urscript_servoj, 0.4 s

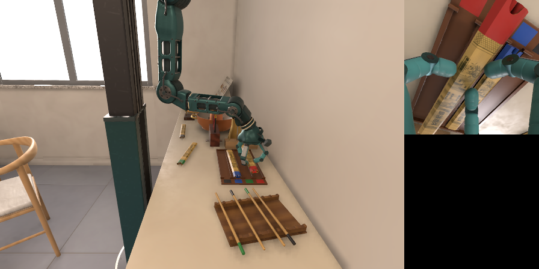R joints 22 -11 99 13 -50 158, 363 -98 50, 0 -1 -100, -100 10 0, 37, tips 0 -29 136, 22 13 135, -22 13 136. Torso joints 833. Base. Camera 107 -855 460, 8 93 -35, 100 -8 1
servoj([0.3917, -0.1874, 1.7224, 0.2355, -0.8716, 2.7523])
rq_move(191)
set_thumb([0.000, -0.029, 0.136])
set_index([0.022, 0.013, 0.135])
set_middle([-0.022, 0.013, 0.136])
set_torso([0.833])
set_base([0.000, 0.000, 0.0000])

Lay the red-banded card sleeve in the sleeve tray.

servoj([0.2316, -0.1294, 1.6165, 0.1337, -0.7941, 2.9283])
rq_move(216)
set_thumb([0.000, -0.025, 0.135])
set_index([0.020, 0.012, 0.134])
set_middle([-0.020, 0.012, 0.134])
set_base([0.000, 0.000, 0.0006])
